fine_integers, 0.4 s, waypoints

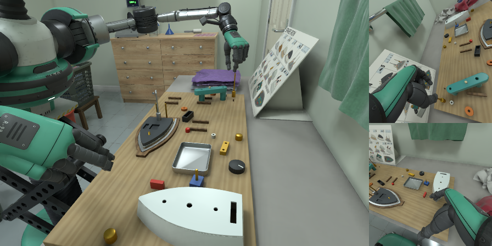R 418 -288 154, -17 57 -80, 98 2 -20, 96, tips 15 -9 124, 23 102 126, 7 103 125, -10 40 66, -21 39 60. L 664 320 146, -1 -6 -100, -54 84 -5, 14, tips 15 -26 125, 15 -67 125, 6 -44 74, -9 -40 66, -21 -39 59. Base. Camera 669 -533 364, -21 85 -48, 98 21 -4
41834,-28781,15350,-18416,-17590,-3841,9600,1500,-913,12396,2350,10158,12569,650,10291,12547,-961,3987,6596,-2103,3885,5969,66378,32047,14573,8687,-29933,907,1428,1526,-2616,12460,1530,-6727,12498,645,-4362,7379,-948,-4015,6574,-2125,-3917,5947,0,0,0

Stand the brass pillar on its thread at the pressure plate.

41842,-28790,15354,-18415,-17589,-3838,9600,1502,-922,12416,2358,10349,12566,646,10308,12546,-967,3988,6554,-2081,3881,5967,67875,33791,14387,10827,-29344,847,1465,1511,-2615,12455,1497,-6734,12512,624,-4378,7372,-948,-4014,6534,-2117,-3919,5891,-4,2,2
